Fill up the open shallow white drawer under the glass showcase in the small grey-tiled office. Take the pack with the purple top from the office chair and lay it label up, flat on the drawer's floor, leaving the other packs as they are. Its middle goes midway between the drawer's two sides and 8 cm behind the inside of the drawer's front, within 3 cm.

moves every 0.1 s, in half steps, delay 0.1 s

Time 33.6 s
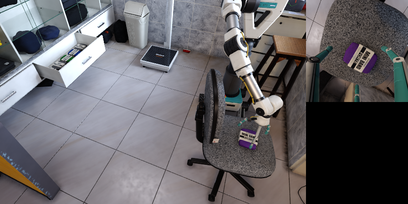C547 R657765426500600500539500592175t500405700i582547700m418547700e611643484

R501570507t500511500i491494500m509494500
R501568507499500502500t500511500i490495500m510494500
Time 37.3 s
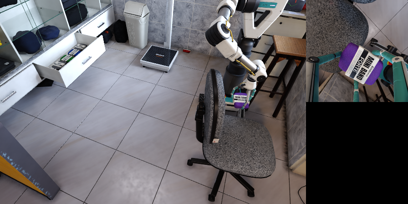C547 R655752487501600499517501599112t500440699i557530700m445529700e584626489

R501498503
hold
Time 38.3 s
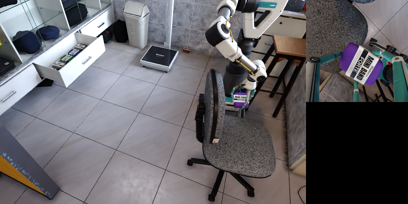C547 R655752487500600500517500599111t500441700i557529700m445528700e584626489

E345500
E356500
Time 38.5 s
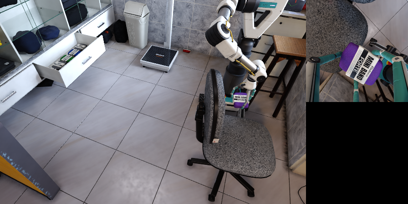C547 R655752487500600500517500599110t500441700i557529700m445528700e584626489

Rt500510500 E377500
E405500
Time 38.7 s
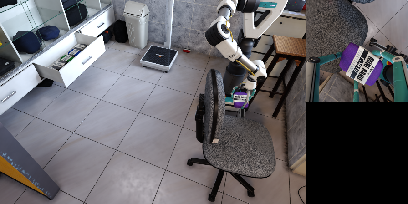C547 R655752487500600500517500599109t500443699i556529700m445528700e584626489

E440500
hold
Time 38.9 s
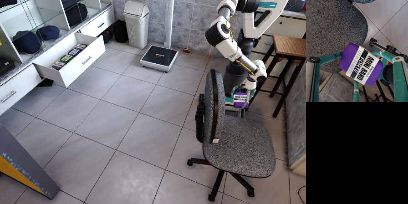C547 R655752487500600500517500599109t500442700i556529700m446528700e584626489

hold
hold
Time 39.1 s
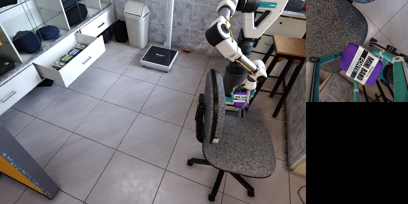C547 R655752487500600500517500599108t500442700i556529700m446528699e584626489

Rt501511499
hold
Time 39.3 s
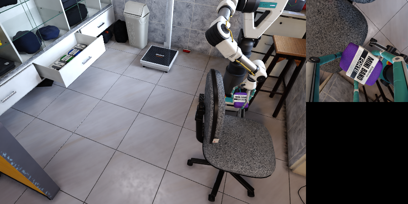C547 R655752487500600500517500599108t500442700i555529700m446528699e584626489

hold
hold
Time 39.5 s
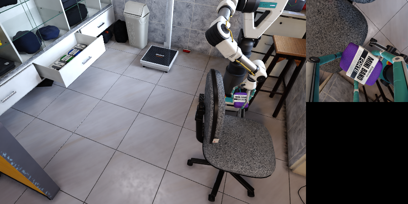C547 R655752487500600500517500599108t500443699i555529700m446528699e584626489

B496498500
B487492500
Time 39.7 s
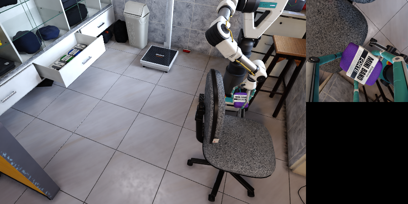C547 R655752487500600500517500599107t500443699i555529700m446528699e584626489

B476484500
B465476500
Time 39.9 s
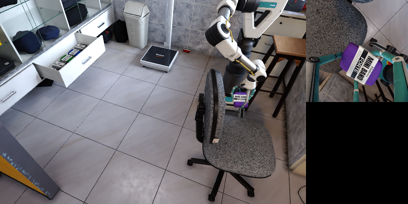C547 R654753489500600500517500599107t500443699i555529700m446528699e583626491

B457470500
B452466500
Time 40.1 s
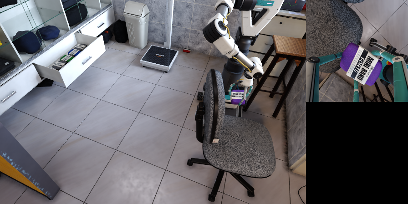C547 R651752497500600500517500599107t500443699i555529700m446528699e579626499

B449465500
B450467500
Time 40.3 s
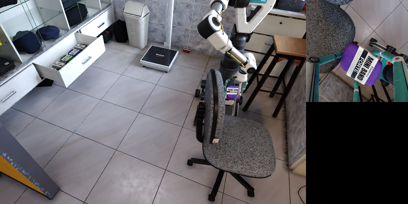C547 R645752509500600500517500599107t500443699i555529700m446528699e573626510

Rt501511500m508494500 B454470499
R504498500499500502500 B460474499
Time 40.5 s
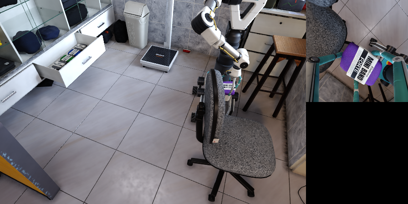C547 R639752521500600500517500599106t500444699i555529700m447528699e568626522

B469480500
B480487500
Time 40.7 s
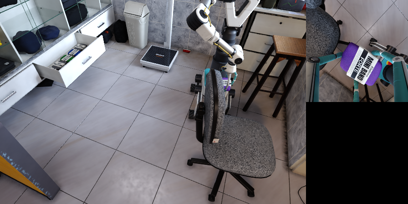C547 R635752531501600500517500599106t500444699i555529700m446528699e564626532

Rt501510500i487490499 B492494499
B500493494
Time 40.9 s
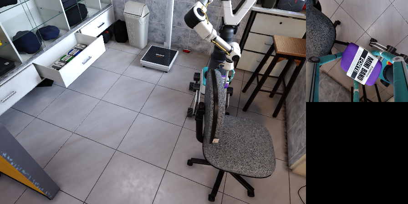C547 R632752536500600499517501599106t500444699i555529700m446528699e562626537

B503483485
B505469475
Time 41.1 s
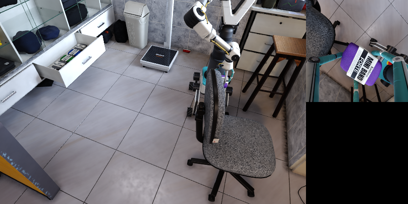C547 R632752536500600499518501598106t500444699i554529699m446527699e561626538

Rt501510500i488490500m509496500 B506457466
B506448458
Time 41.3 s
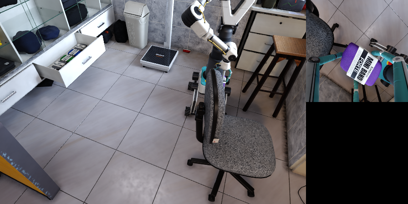C547 R624752537499600499521501598106t500444699i554529699m446527699e552626542

B506442452
B507438447
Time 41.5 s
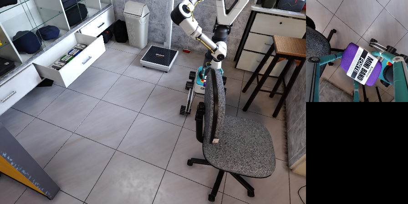C547 R606753540499600500527501596105t500444699i554529699m447528699e534626549

R502498501 B507437445
B507438446
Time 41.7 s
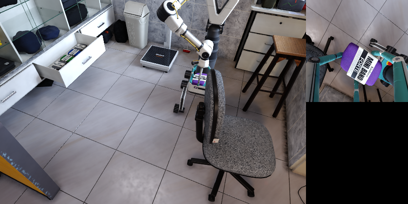C547 R585752545500600499535501594105t500444699i554529699m447528699e515626560

B506441449
B506446454
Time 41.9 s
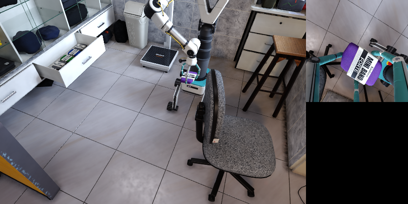C547 R564752551500600499542501591105t500444699i554529699m447528699e496626571

B505454460
B504464469
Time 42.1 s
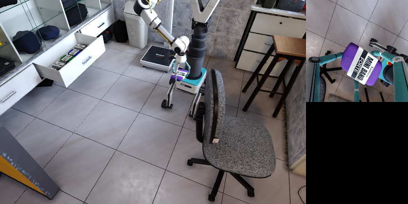C547 R547752558500600499548501588105t500444699i554529699m447528699e481626583

B503476479
B502488489
